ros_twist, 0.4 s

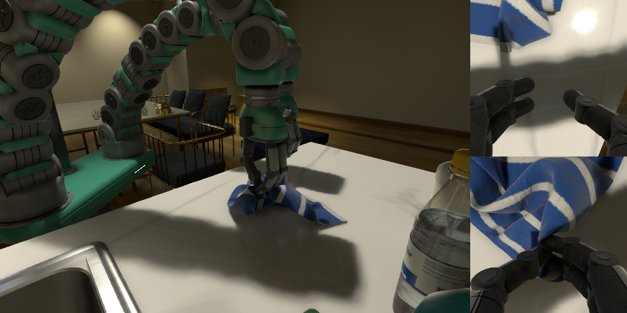R 662 -267 996, 1 0 -100, 79 -61 1, 0, tips 0 -7 145, 12 3 146, -12 5 146. L 690 -44 986, 0 0 -100, -82 58 0, 29, tips 0 24 145, 12 -22 147, -12 -22 147. Camera 693 -691 1211, -17 92 -35, 98 18 -2

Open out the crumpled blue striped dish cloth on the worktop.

right_twist: {linear: {x: -0.101, y: -0.080, z: 0.006}, angular: {x: -0.01, y: 0.00, z: -0.15}}
right_gripper: {position: 0.000}
right_thumb: {thumb_x: 0.000, thumb_y: 0.000, thumb_z: 0.000}
right_index: {index_x: 0.000, index_y: 0.000, index_z: 0.000}
right_middle: {middle_x: 0.000, middle_y: 0.000, middle_z: 0.000}
left_twist: {linear: {x: 0.000, y: 0.000, z: 0.000}, angular: {x: 0.00, y: 0.00, z: 0.00}}
left_gripper: {position: 0.029}
left_thumb: {thumb_x: 0.000, thumb_y: 0.000, thumb_z: 0.000}
left_index: {index_x: 0.000, index_y: 0.000, index_z: 0.000}
left_middle: {middle_x: 0.000, middle_y: 0.000, middle_z: 0.000}
